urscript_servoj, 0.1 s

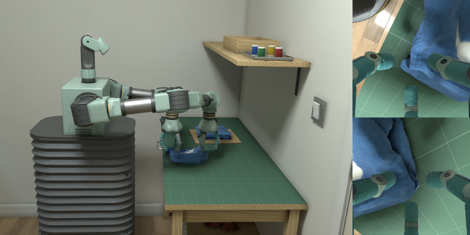R joints 100 6 -108 67 -102 95 -90, 572 -11 66, -3 0 -100, 49 -87 -1, 42, tips 0 -29 146, 25 14 146, -25 14 146. L joints 82 12 -79 111 -142 127 111, 409 -9 66, 4 0 -100, 51 86 1, 45, tips 0 30 147, 26 -15 147, -26 -15 146. Torso joints 254. Base. Camera 301 -1573 672, 7 96 -28, 100 -7 3
servoj([1.7408, 0.1060, -1.8821, 1.1679, -1.7758, 1.6612, -1.5782]) # right
rq_move(180) # right
set_thumb([0.000, -0.029, 0.146]) # right
set_index([0.025, 0.014, 0.146]) # right
set_middle([-0.025, 0.014, 0.146]) # right
servoj([1.4241, 0.2181, -1.3788, 1.9358, -2.4753, 2.2124, 1.9408]) # left
rq_move(174) # left
set_thumb([0.000, 0.030, 0.147]) # left
set_index([0.026, -0.015, 0.147]) # left
set_middle([-0.026, -0.015, 0.146]) # left
set_torso([0.254])
set_base([0.000, 0.000, 0.0000])

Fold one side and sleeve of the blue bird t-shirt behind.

servoj([1.7748, 0.0895, -1.8775, 1.1460, -1.7583, 1.6974, -1.6027]) # right
rq_move(176) # right
set_thumb([0.000, -0.030, 0.146]) # right
set_index([0.026, 0.015, 0.146]) # right
set_middle([-0.026, 0.015, 0.146]) # right
servoj([1.4599, 0.2288, -1.3543, 1.9660, -2.4425, 2.2445, 1.9467]) # left
set_thumb([0.000, 0.031, 0.147]) # left
set_index([0.027, -0.015, 0.146]) # left
set_base([0.000, 0.000, 0.0001])
